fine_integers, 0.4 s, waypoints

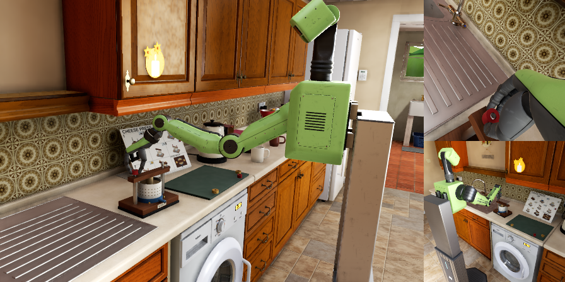R 717 -6 176, 0 1 -100, 94 33 0, 17, tips 15 30 124, 24 62 125, 6 60 125, -11 44 55. Base. Camera -39 1105 605, 36 -91 -22, -93 -37 4
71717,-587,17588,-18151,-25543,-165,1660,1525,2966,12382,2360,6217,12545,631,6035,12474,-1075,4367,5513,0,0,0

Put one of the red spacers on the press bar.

71744,-587,16472,-18132,-25543,-176,199,1709,4580,11845,2213,5343,12288,602,5358,12198,-1078,4374,5515,-3,0,3
